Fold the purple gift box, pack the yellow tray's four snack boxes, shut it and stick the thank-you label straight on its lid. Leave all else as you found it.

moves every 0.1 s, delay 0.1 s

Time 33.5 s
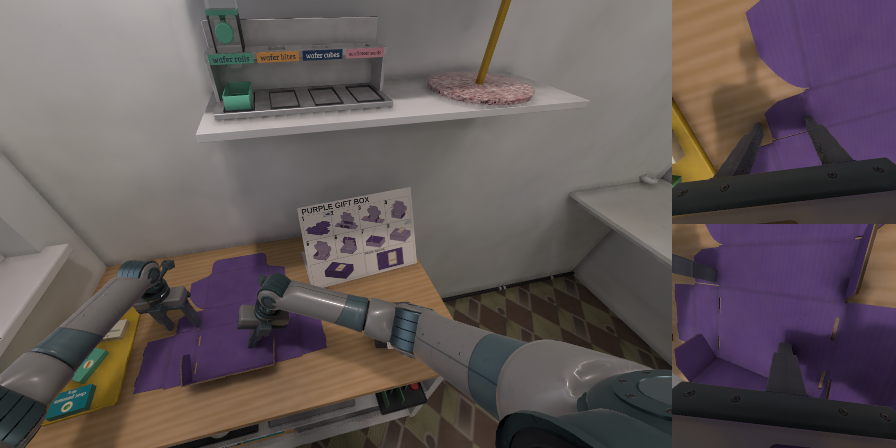C542 R435703338460591491589541521000e542638317 L379704353504600500599496511072e374619270

hold
hold
R501512497 L505502501
L510501502
R502513497 L513501503
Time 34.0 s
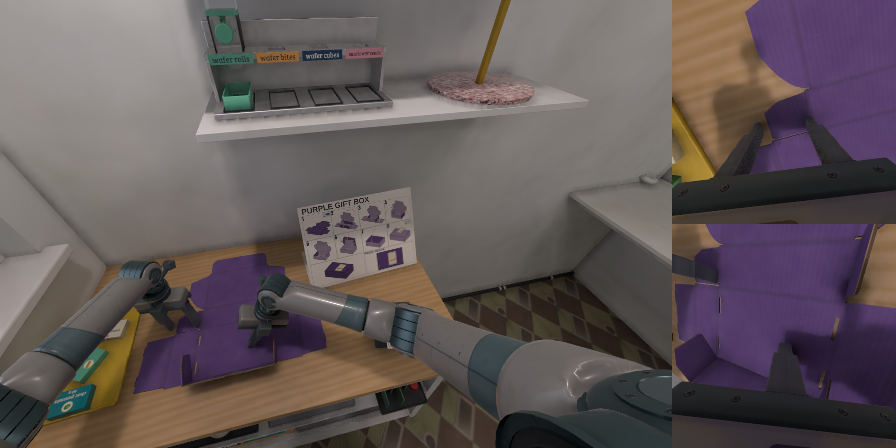C542 R435703338460591491589541521000e542638317 L379704354503600500599497511072e375619271

L512501503501500500500
R502514496 L508501502506500501500
L506500501512500501500
L506499501518500500500
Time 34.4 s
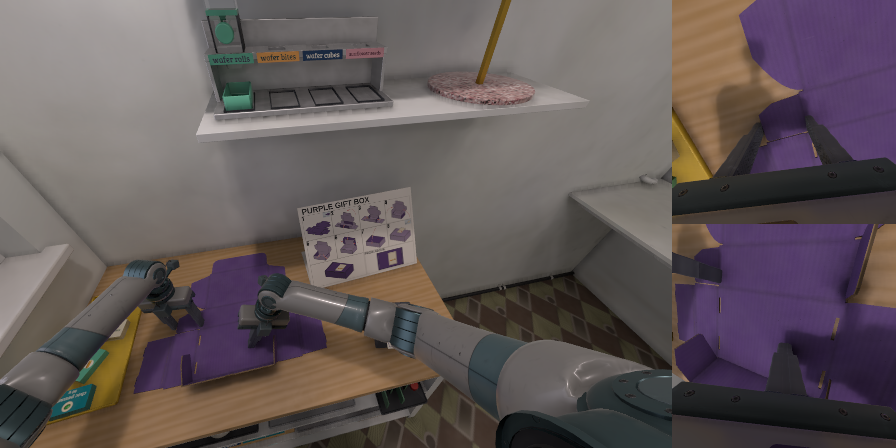C542 R435703338460591491589541521000e543638317 L382703354502600504599497511073e373620267

L506499500521499500500
L506498500519499499500
L506498500515498498500
L506498502510493496500
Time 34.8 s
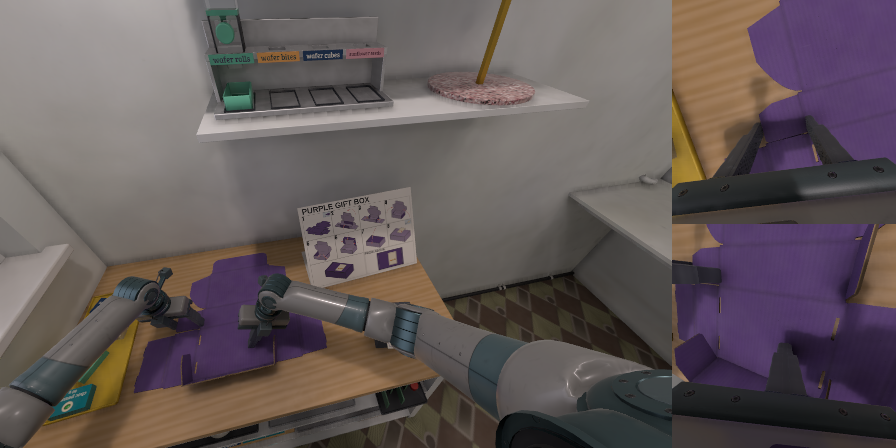C542 R435703338460591491589541521000e543638317 L382703354501597526599496512073e369624253

L507497505505486494500e502504494
L506495505498486489500
L505492504491491485500
L506488502487498483500
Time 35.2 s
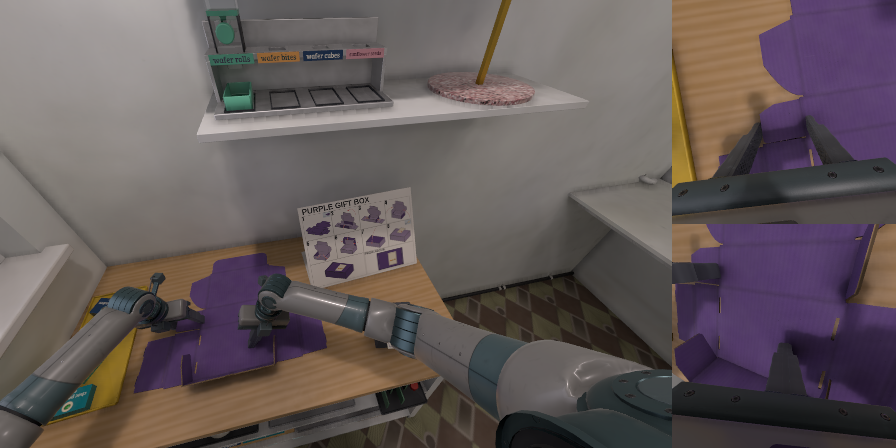C542 R435703338460591491589541521000e543638317 L382702355504595530596489524074e369624253

L508484502485503484500
L511480502485506487500
L515476503486508491500
L521474504490506497500
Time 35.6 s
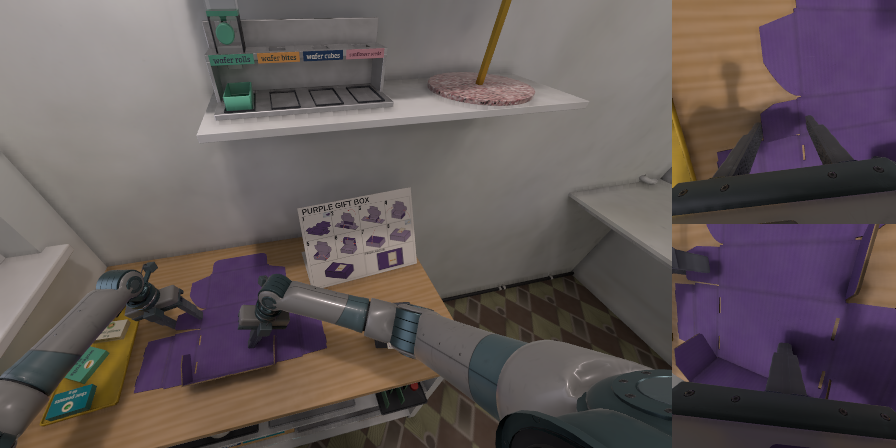C542 R435703338460591491589541521000e543638317 L383697356520597513594478525073e370618264

L527474506494504501500
L533479507497502505500
L538485509498501506500
L542493509499500505500
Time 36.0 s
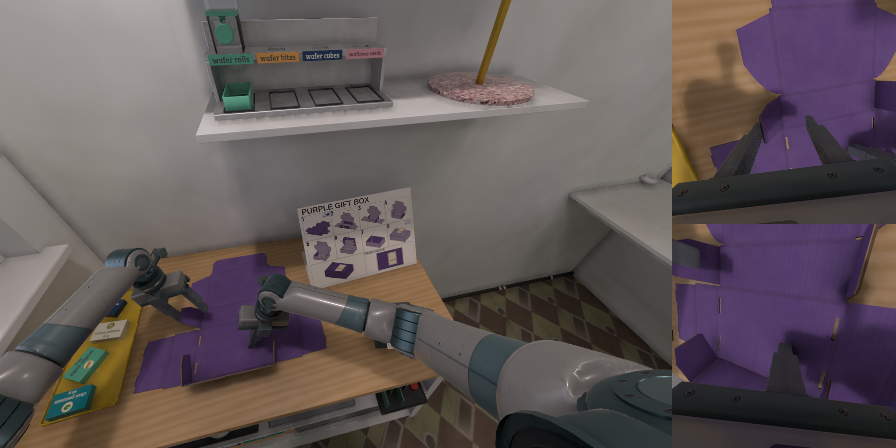C542 R435703338459591491588542521000e543638317 L392689357518598505596481522072e373617271

L544501510
L540510510500500500500
L536517508500500498500
L528523506500500497500
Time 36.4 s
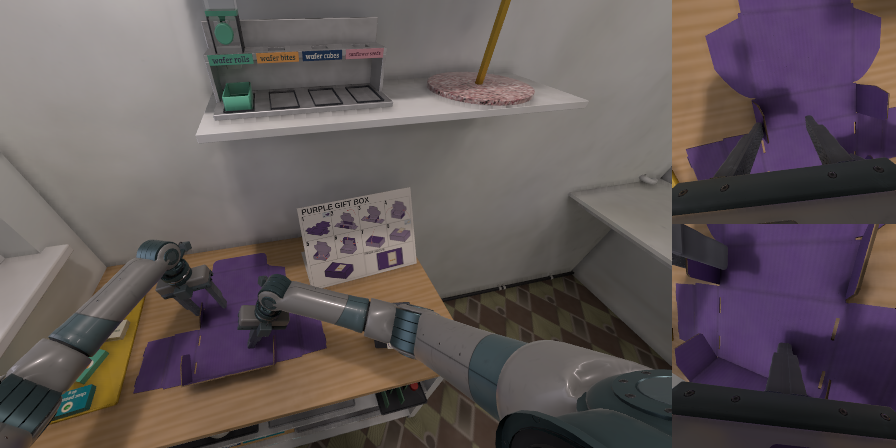C542 R435703338459591491588542521000e543638317 L406690361515599504596485522072e380619275

L521526504501500497500
L514524503501500497500
L507519502501500497500
L503511501
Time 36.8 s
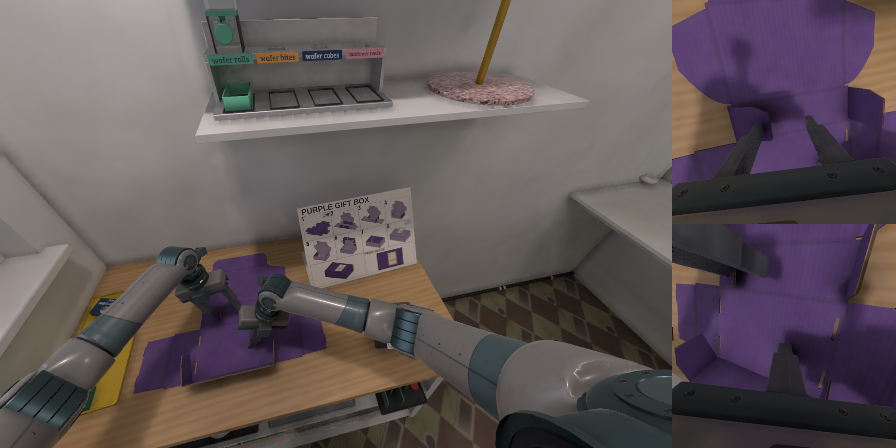C542 R435703338459591491588542521000e543638316 L413698362518598504596481522072e385623276

L500504500
L496493499500500501500
L490484497499500503500
L476474496497500505500
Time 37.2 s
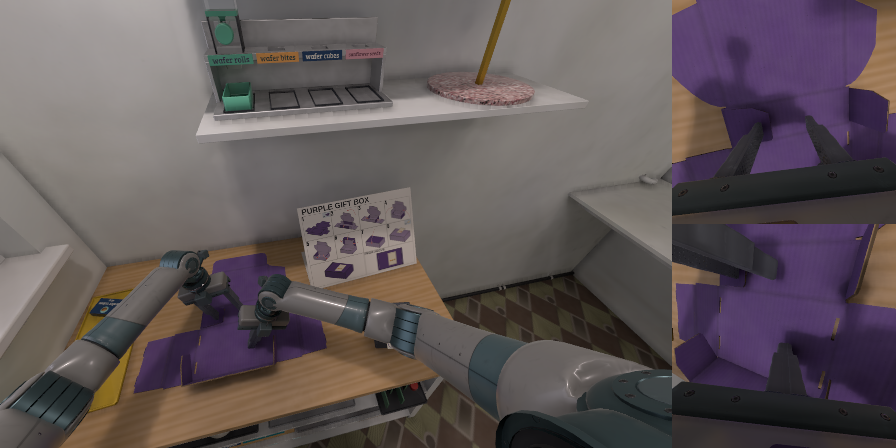C542 R435703338459591491588542521000e543638316 L412699362519598504596481522072e384622276

L464470495495500507500
L453476497491500509500
L450486499487501509500
L455493501486501508500
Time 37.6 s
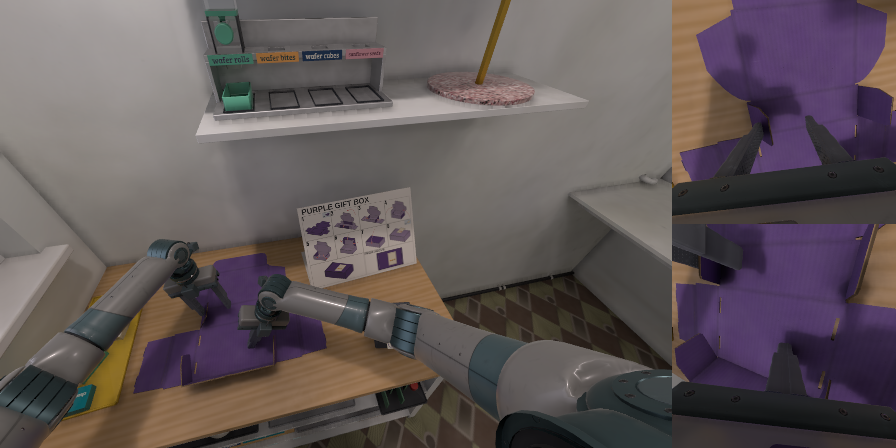C542 R435703338459591491588542521000e543638317 L400690361510599498597490523072e381615280

L465496502488501506500
L479497501
L490498500497500503500
hold
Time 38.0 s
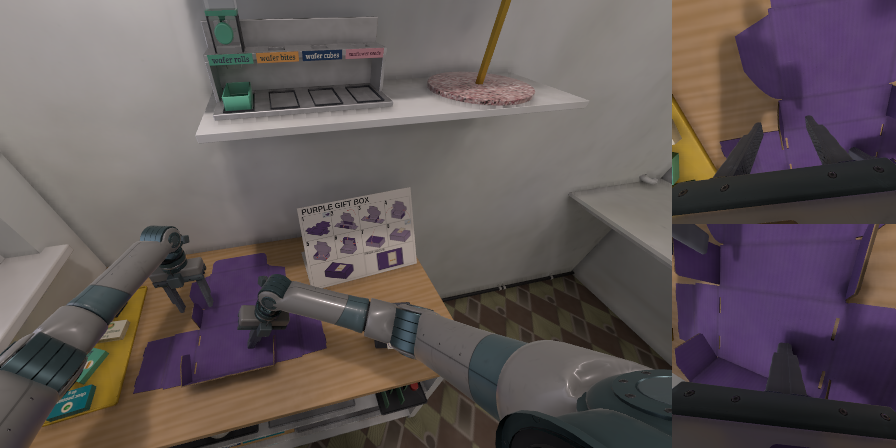C542 R435703337459591491588542521000e543638316 L389689361504599485597499523072e383610287

L499500500500500501500
L500500500
hold
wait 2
L499501500
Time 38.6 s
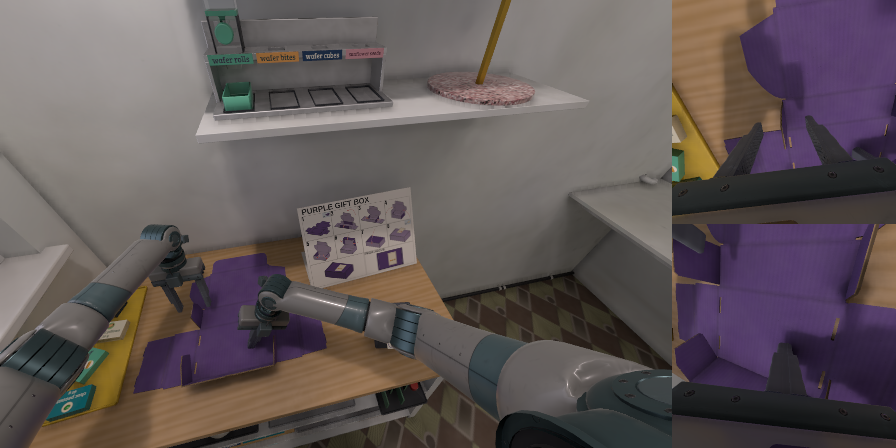C542 R435703338459591491588542521000e543638316 L389689361503599485597500523072e384610287

L499502500
hold
hold
hold
R503513497 L500500499500500500460
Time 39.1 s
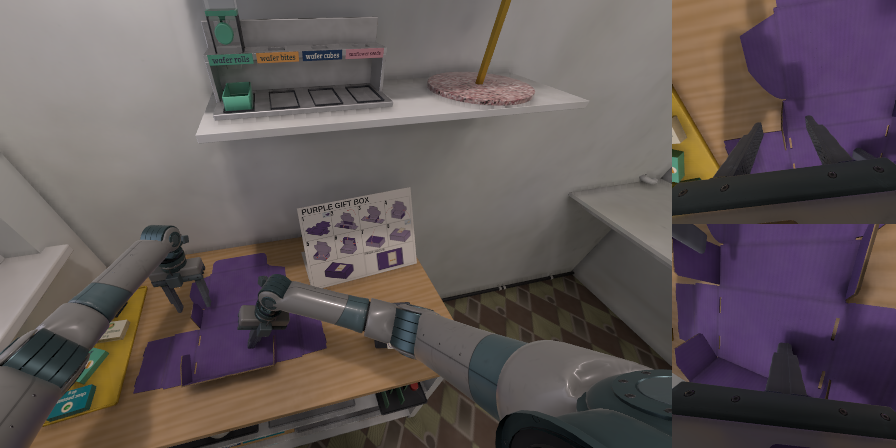C542 R435703338459591491588542521000e543638316 L389689362503599485597500523072e384610288

R503513498 L500499499501500500460
R504513499 L501497498505500501460e488503486
R504512500 L502495495511501502464
L502494490518501504500
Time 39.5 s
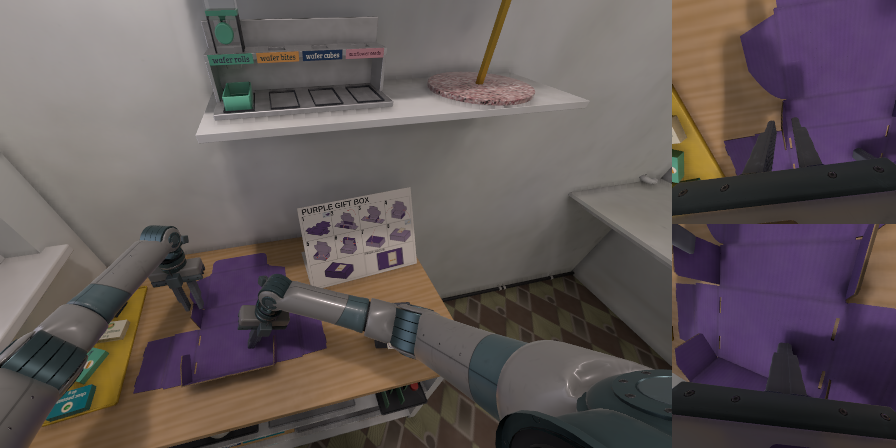C542 R435703338459591491588542521000e543638316 L389689361502599488597500523013e380611283

L503494486523500505500
L503493481523500505500
L505494475518500504500
L507497470511500502500
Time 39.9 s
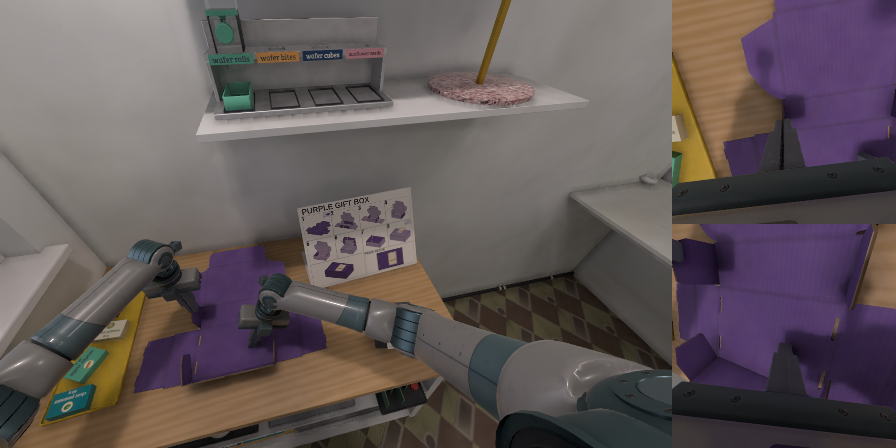C542 R435703338459591490588542521000e543638317 L390686357497599514597500522002e368617264

L509501465
L511506463
L511512463
L511519465e495504482
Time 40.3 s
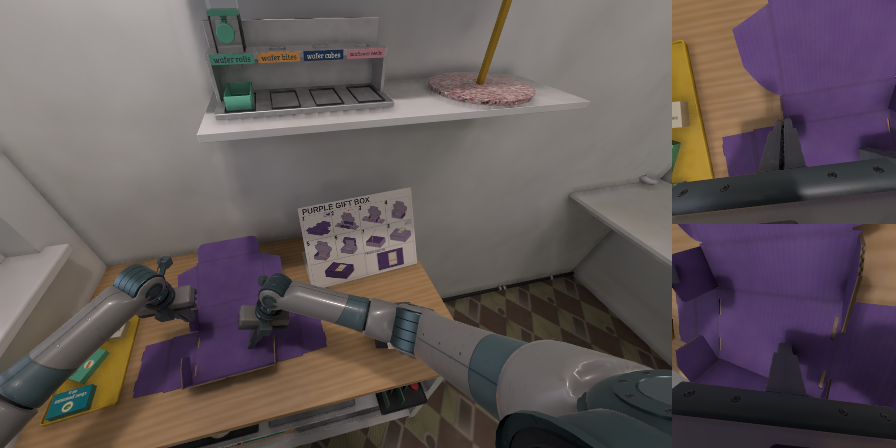C542 R435703337459591490588542521000e543638317 L392685348495597524597499524003e364619252

L510525468
L508528473
L507529479
R505502501503502497500 L505525486496502500500
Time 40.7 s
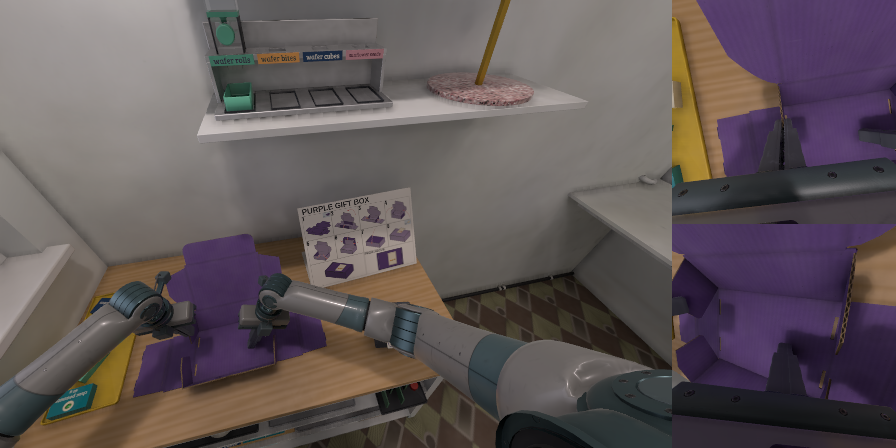C542 R435703339459591490588542522000e542638318 L394689339495597523597499523003e362620247

R506482499509503496500e507498504
R510464499518504495500 L502515498
R514448501527506494500
R519448504534507494500
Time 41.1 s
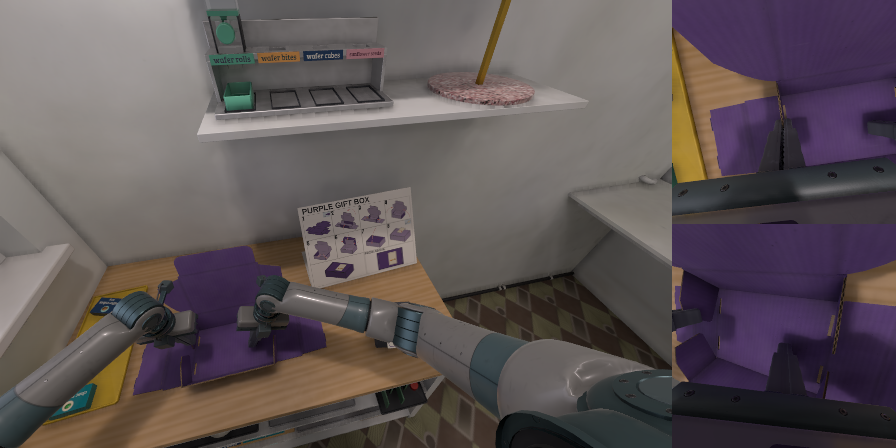C542 R437696338463593503590536524000e546637318 L395692336495597522598500522002e363621245

R525457509538508493500
R529470513540509493500
R530483515541509493500e502507490
R528493512538508493500e500509488
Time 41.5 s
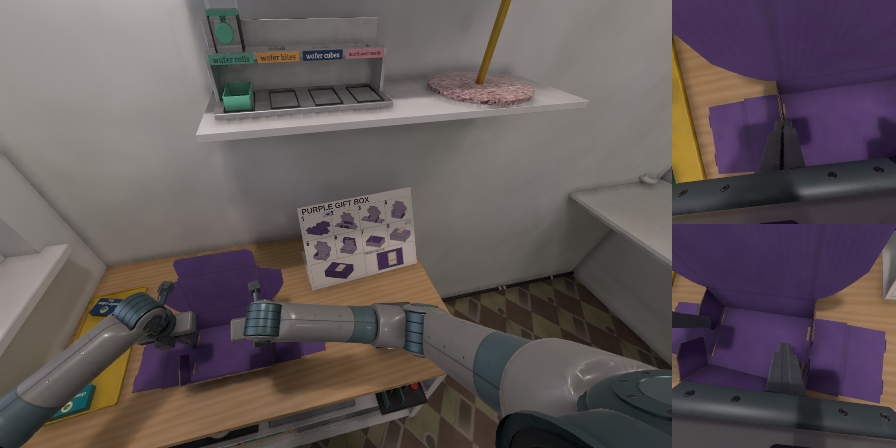C542 R445683341472585545595517527000e548639316 L395693336495597523598500522002e363621245

R525501509533507494500e499510487
R518504505524505496500e498509488
R510503503514503498500
hold
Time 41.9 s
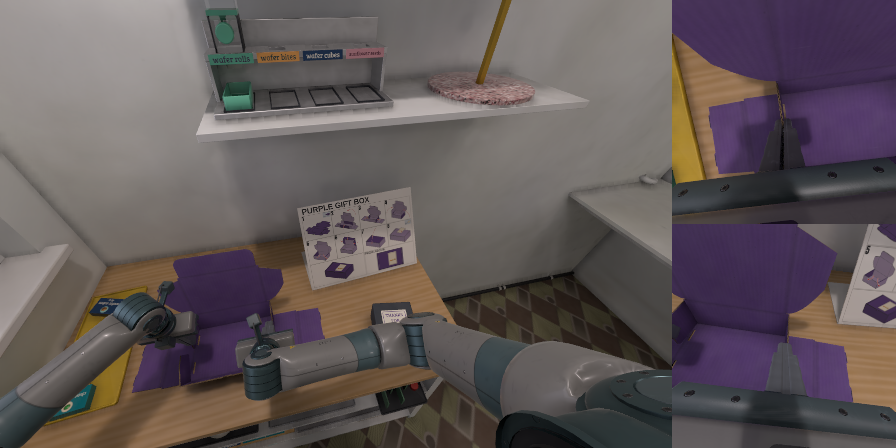C542 R453683344482565574597502523000e548642312 L395693336495597523598500522002e362621245

hold
hold
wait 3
R501501500
hold
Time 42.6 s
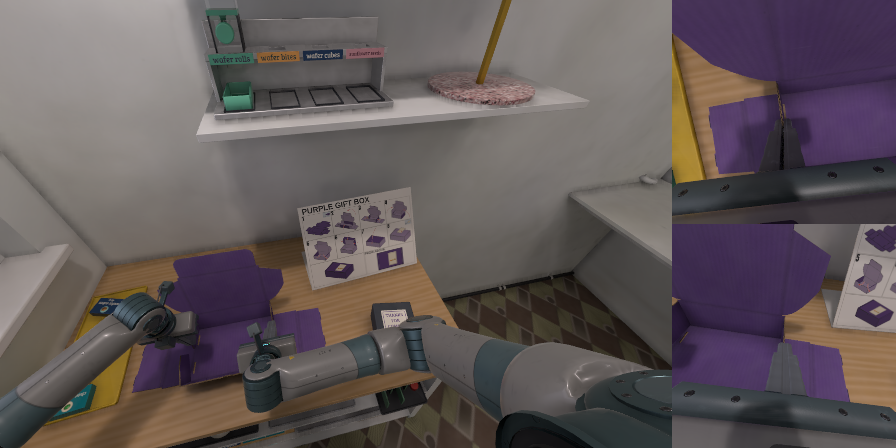C542 R453684344482563576598501522000e548642312 L395693336495597523598500522002e362621245

hold
hold
R500510503502500500540 L501508496
R498520507504501500500 L501509496
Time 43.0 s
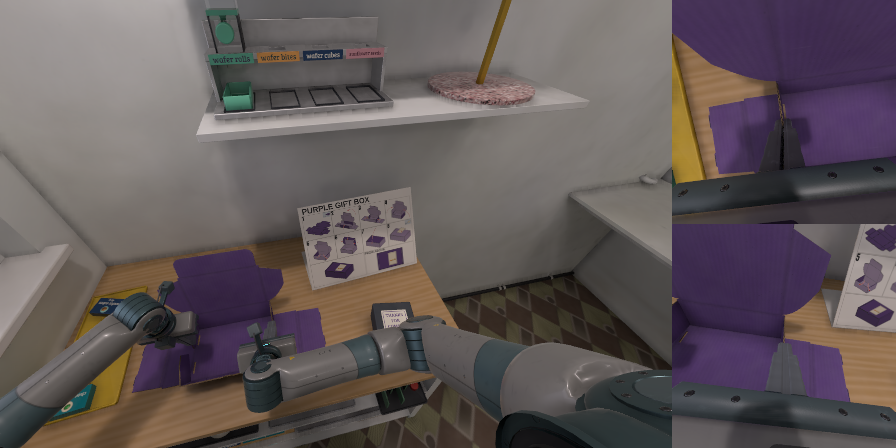C542 R453684344482563576598501522000e548642312 L395693336495597523598500522002e362621244

R497532512508501501500 L502510495
R496538516510500502500e493506490 L502510495
R495535520509500502500e492503494 L502510494
R494526523507500502500 L502510494
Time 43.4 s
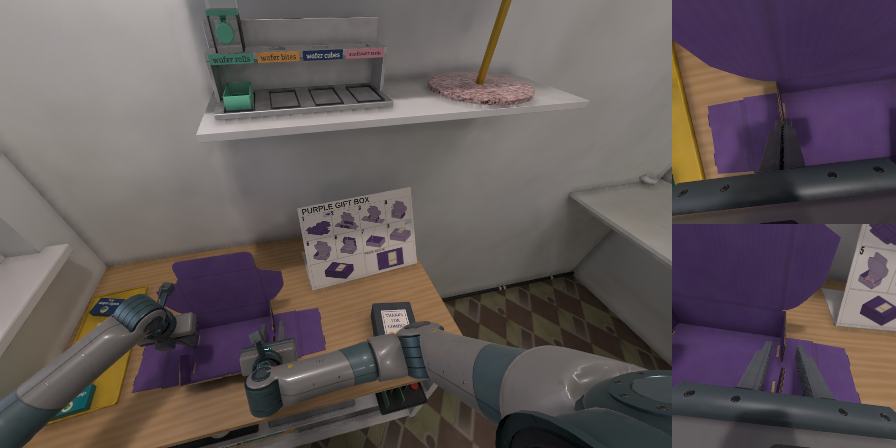C542 R452695348483555582598499521040e546644308 L395694336495597523598500522002e363622244

R493515524
R493508522
R495507519
R496506516502500500500
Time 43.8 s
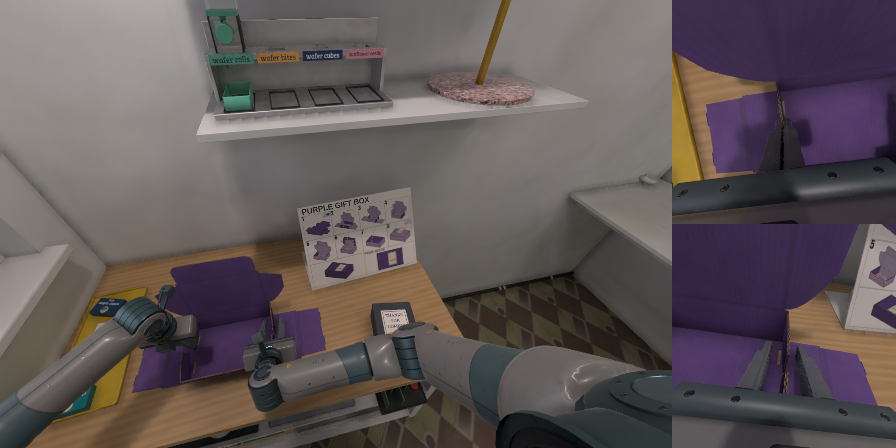C542 R449699356482553583598500521040e543643310 L395695335495597523597500522002e362622244

R498505510
hold
hold
hold
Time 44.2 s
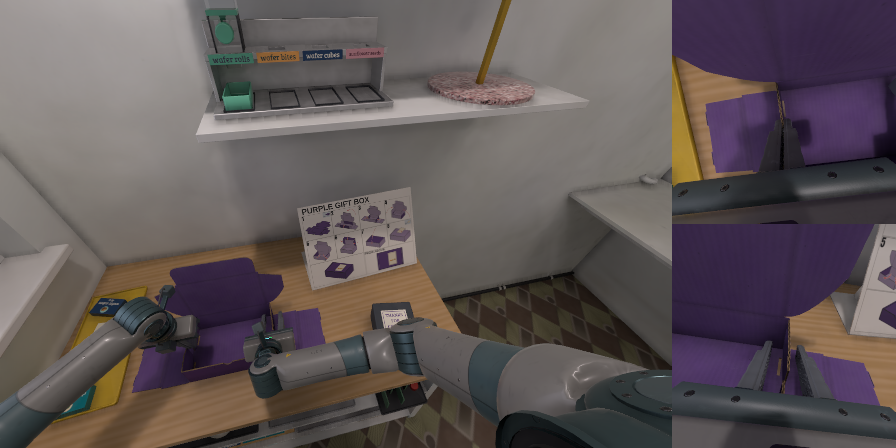C542 R448700359481554582597500522040e543642311 L395695335495597522598500522002e363622243

R502502499504501500460
hold
hold
hold
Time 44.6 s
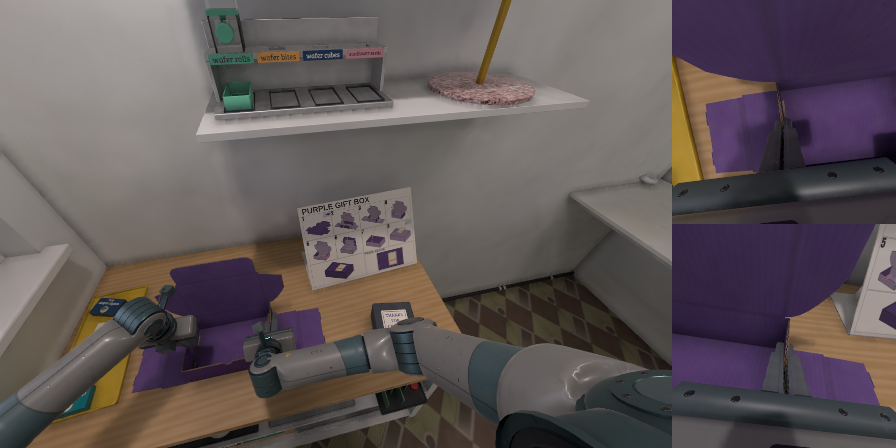C542 R448700359482554582598500522003e543642311 L395695335495597522598500522002e363622243

hold
hold
L501499500500500500500
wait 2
R502503498
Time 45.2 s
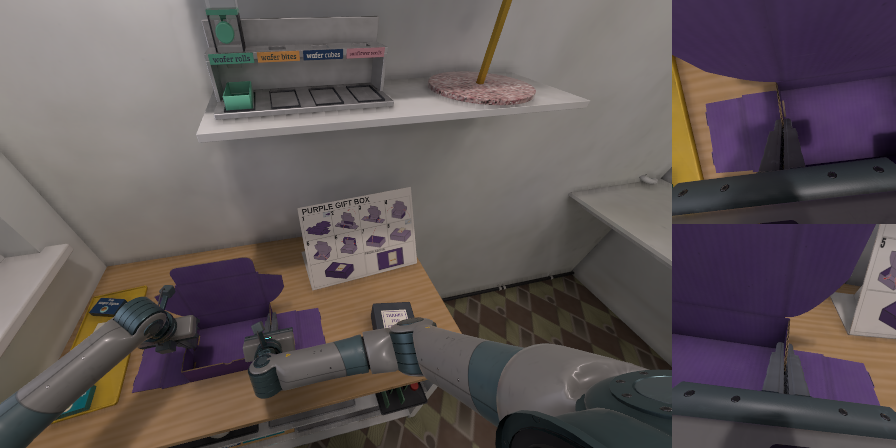C542 R449700359482554582598500522002e543642310 L395695335495597522598500522002e363622243

L501499500500500500540
L501499500500500500540
L501499500500500500540
L500499500500500500524
hold
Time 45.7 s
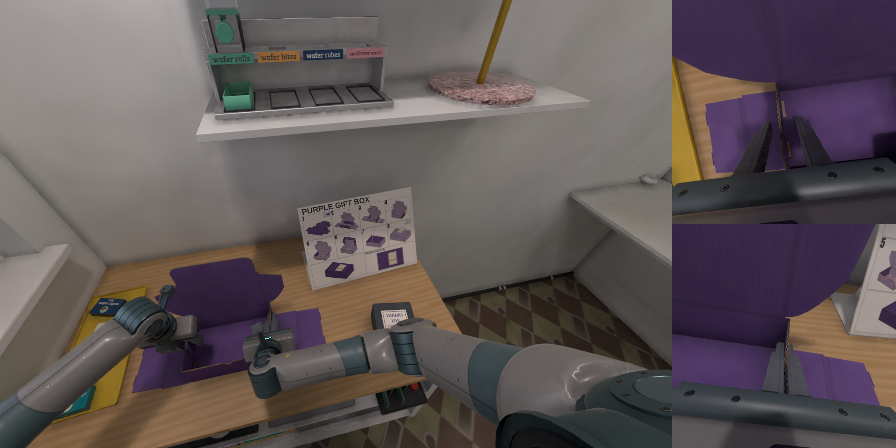C542 R449700359482554582598500522002e543642310 L395695335495597522598500522059e363622243

hold
R502503499503500500500 L501493497503500501500
R502504500502500500500 L501477493512500503500
R502505501500500500500 L496464485523500505500
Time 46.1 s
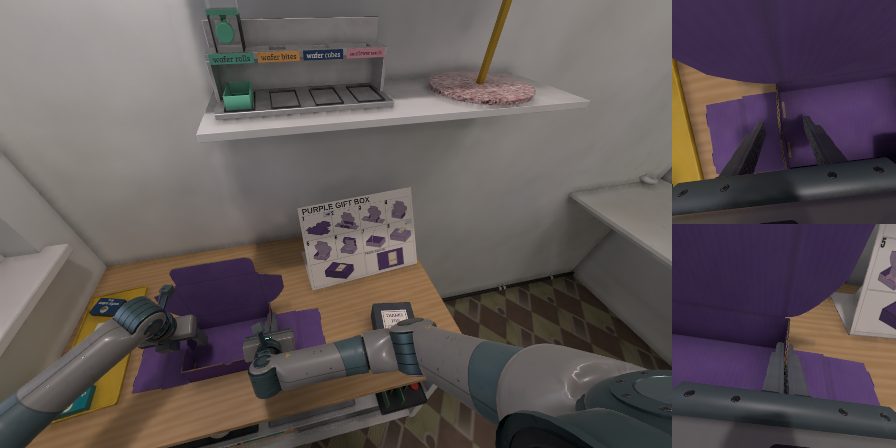C542 R449700359482554582598500522002e543642310 L395693334495597524598500522064e362621240

R502505501500500502500 L484463473531500507500e471480424
R502505501500500504500 L472469463536500508500e465465412
R503505501499500505500 L468480455533501508500e466454416
R503505501499500506500 L470491450528502506500e474454425
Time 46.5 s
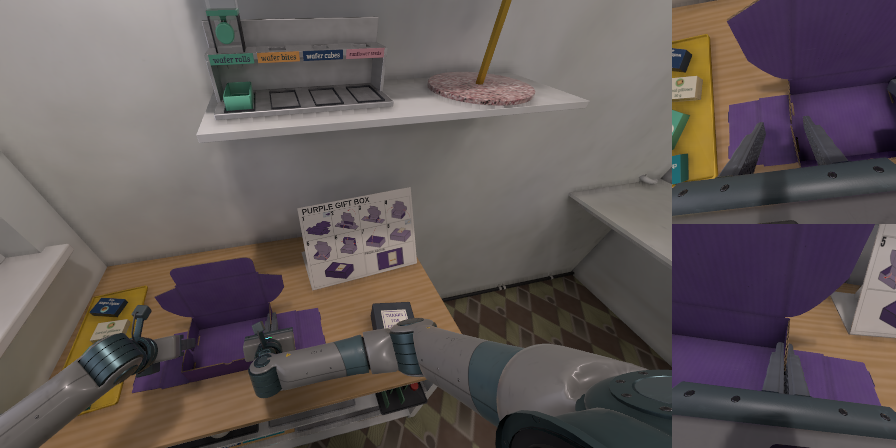C542 R448700360481554582598502522002e544642311 L388683326486582556597500523064e351612215

R503505501499500506500 L474502447522502504500e486462432
R503505501499500506500 L479520446515502503500e497477443
R503505502499500507500 L485537448e505492456
L490549467
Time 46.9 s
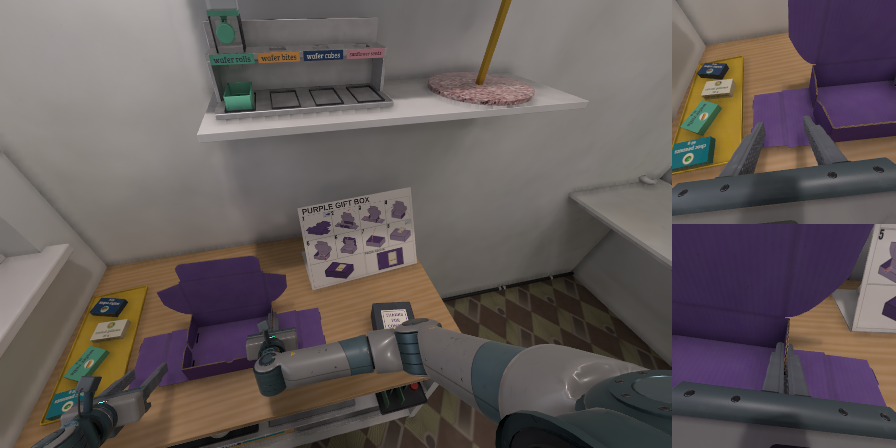C542 R449700360477554581597509522002e547643311 L379685309484565574598500522064e348603195

L493552489
L495538512
L495521524500501500500
R502505501502500498500 L499504525500507500500
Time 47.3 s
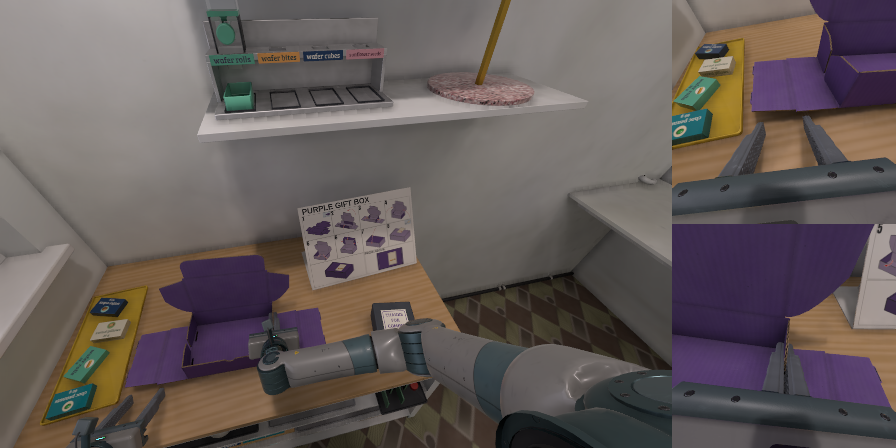C542 R449700360476554580597512522002e548643311 L377700306484564575598500521064e353611195

R501506501502500494500 L504497521500514499500
R501506501503500492500 L510492516500521492500
R500506501503499491500 L514489515500524483500
R500506500503499492500 L516479514500522475500
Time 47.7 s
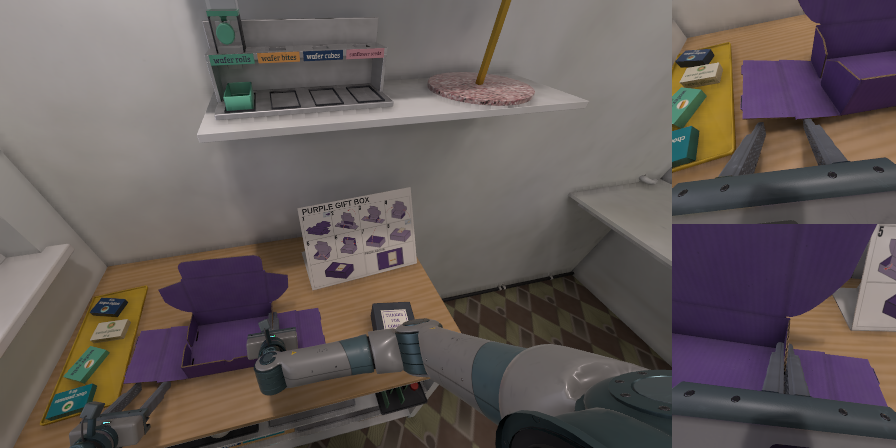C542 R449700360478555581597507521003e545642311 L378700312500565576600496504064e349606199

L516469514499517470500
R501506500503500495500 L514455517498509471500
L510446521498501477500
L514446526499492484500
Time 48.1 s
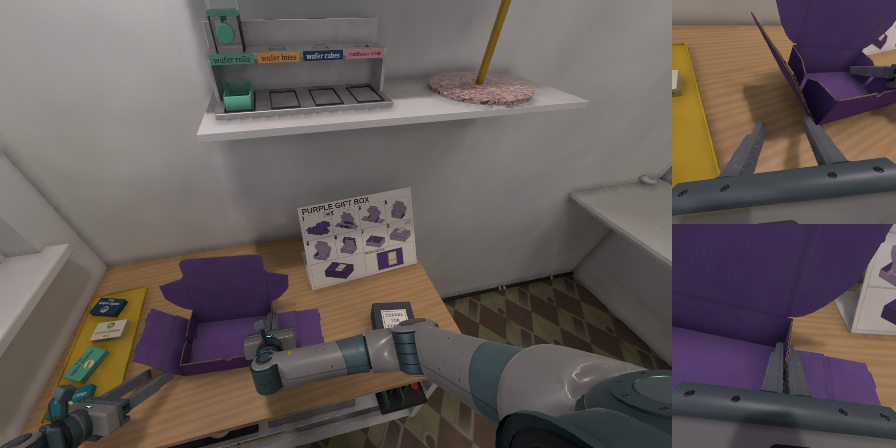C542 R449700360481555581598503521004e544642311 L382690317533560573593465487064e342592207

L521455531499485490500
L529474536500480496500e506519514
L534492540500479500500e515540522
L533513541500481506500
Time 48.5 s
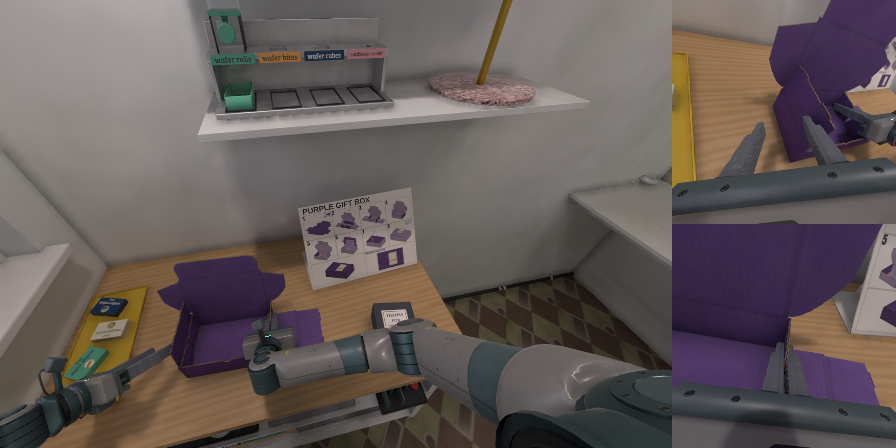C542 R449700360483555581598501521003e543642311 L389677328526558577589455503064e342594212

L526529539499484511500
R503506499 L513542533497489519500
L499548525495494526500
L491547517494498529500
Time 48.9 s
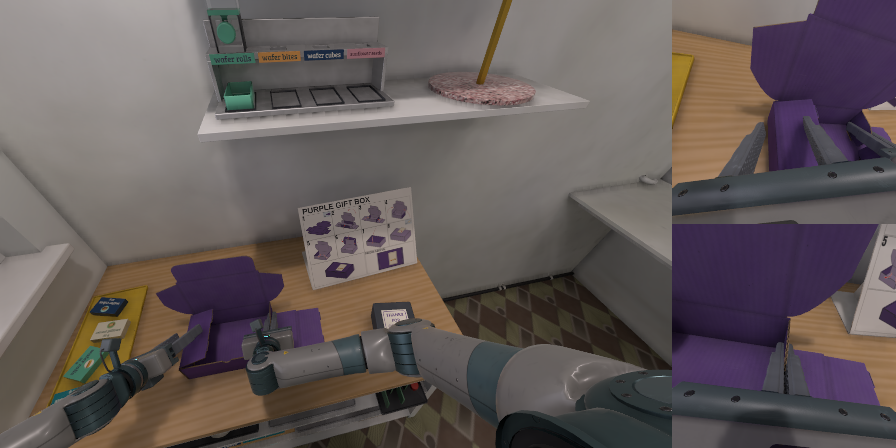C542 R448700360483555582598499520003e542642311 L397686340505561579593468519065e352612224

L488541511494499529500e524527532
L491529506495499521500
L496515503497499512500
L498506501
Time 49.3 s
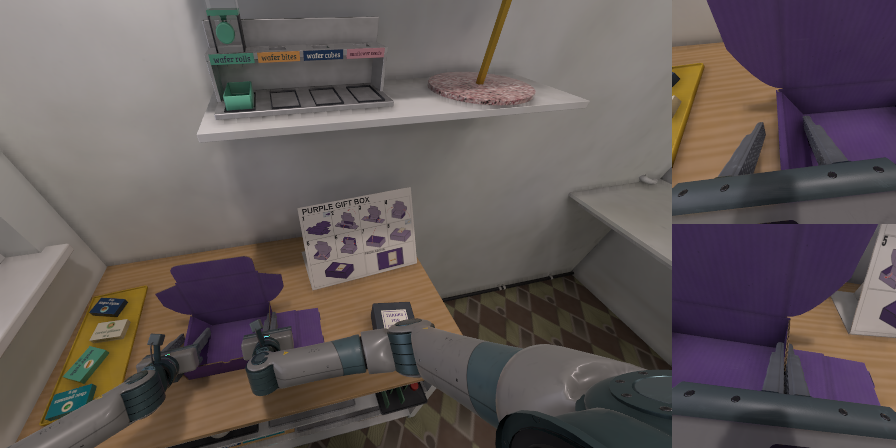C542 R448700360483555582598499520002e542642310 L393699344486564575598497521065e358619232

hold
hold
hold
L501499500500500501460
L501499500500500501460
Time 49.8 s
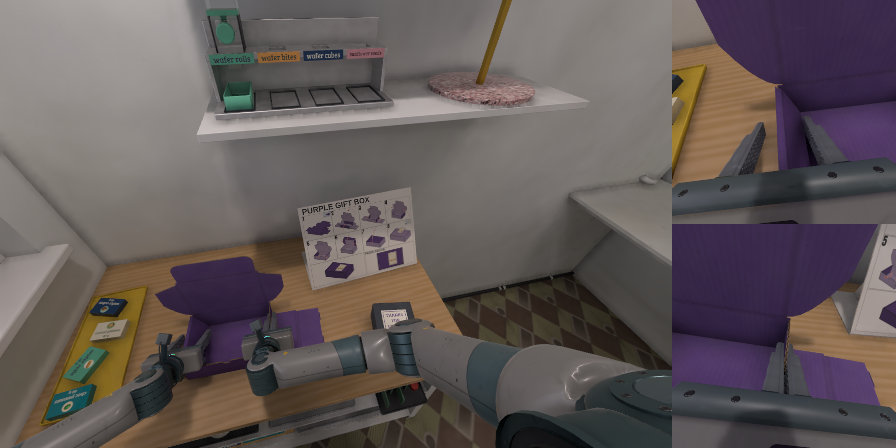C542 R448700360483555582598499520002e542642310 L393700344484564575598499521065e358620233

L501499500500500500460
L495499500500499501471
hold
hold
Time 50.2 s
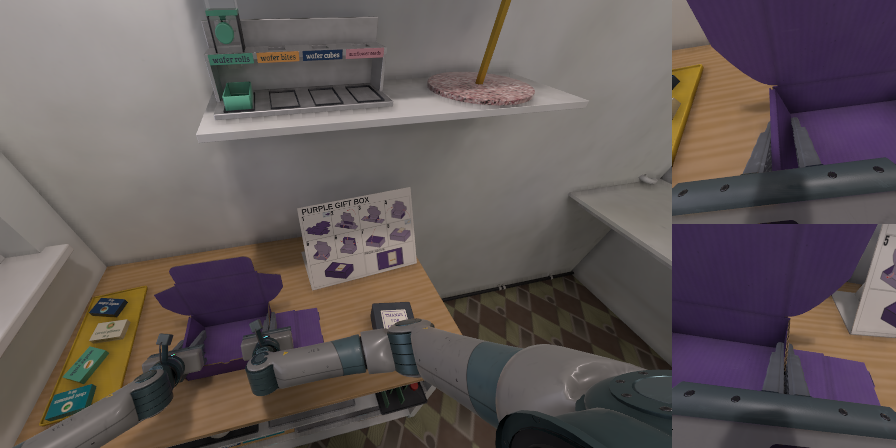C542 R448700360483555582598500521002e542642311 L393700344485564575598499521013e357619232

L501501502501499501500
L501502503504499502500
L501503504508499502497
L500503505510499503504
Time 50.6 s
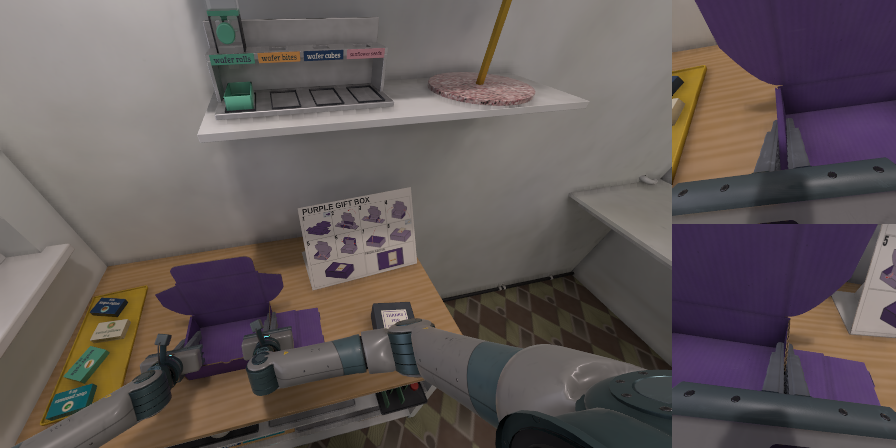C542 R448700360483555582598500521002e542642311 L393700344484563576598500520009e358620232

L500504506513499503500
L500506506514498503500
L500507505512499503500
L500507503510499502500
